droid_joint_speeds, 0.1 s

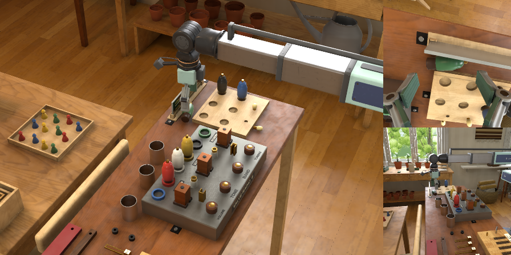R joints -1 90 156 158 0 -90 -13, 823 17 62, 0 0 -100, 25 -97 0, 92. Torso joints 637. Base. Camera 132 1300 1204, 36 -67 -65, -89 -46 -1

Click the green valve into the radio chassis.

[0.01, -0.17, 0.007, 0.007, 0.00, 0.17, -0.01, 0.05, -0.001, 0.000, 0.000, 0.00]
